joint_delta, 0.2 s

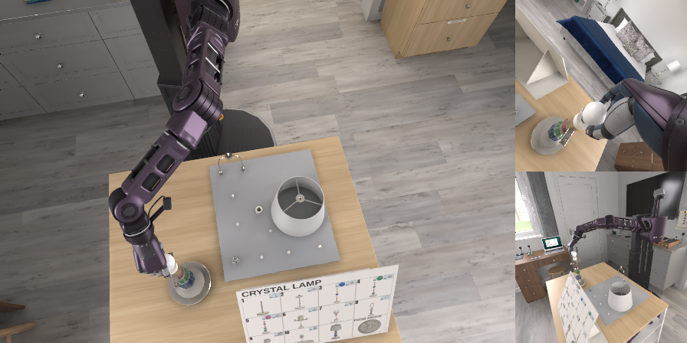R joints 142 69 72 56 -85 -60 -75, 52 -771 332, 0 0 -100, 46 -89 1, 28, tips 12 11 105, 13 67 105, 5 36 62, -8 33 55, -18 33 50. Torso joints 723. Base. Camera 324 -924 1248, -8 42 -91, 99 12 -3

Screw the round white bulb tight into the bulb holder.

R560580381359545370429495t500503500i500497500m500500500r500500500l500500500 B500500500
